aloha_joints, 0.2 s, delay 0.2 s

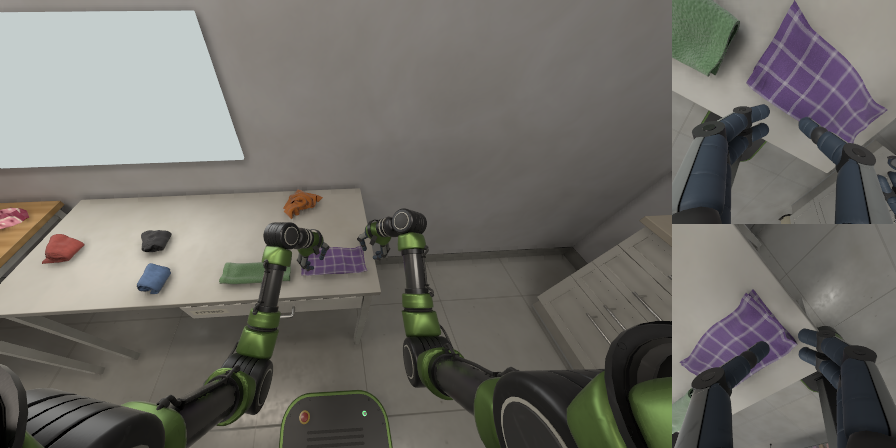R joints 2 15 101 37 -87 131, 594 -157 890, 6 9 -99, -56 -82 -11, 32, tips 0 -25 145, 12 24 146, -12 24 146. L joints -13 12 106 29 -82 142, 561 47 891, 6 -8 -100, 55 -83 10, 32, tips 0 25 146, 12 -24 147, -12 -24 147. Torso joints 597. Base. Head -3 49. Camera 112 -4 1600, 66 -3 -75, -5 -100 0
[-0.226, 0.216, 1.842, 0.513, -1.433, 2.481, 0.25, 0.000, 0.025, 0.146, 0.012, -0.024, 0.147, -0.012, -0.024, 0.147, 0.029, 0.264, 1.770, 0.651, -1.527, 2.285, 0.25, 0.000, -0.025, 0.145, 0.012, 0.024, 0.146, -0.012, 0.024, 0.146, 0.597, 0.000, 0.000, 0.000, -0.049, 0.849]

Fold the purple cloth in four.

[-0.275, 0.312, 1.666, 0.599, -1.526, 2.259, 0.26, 0.000, 0.025, 0.146, 0.012, -0.024, 0.147, -0.012, -0.024, 0.147, 0.058, 0.418, 1.534, 0.739, -1.691, 1.996, 0.25, 0.000, -0.025, 0.145, 0.012, 0.024, 0.146, -0.012, 0.024, 0.146, 0.597, 0.000, 0.000, 0.000, -0.051, 0.851]
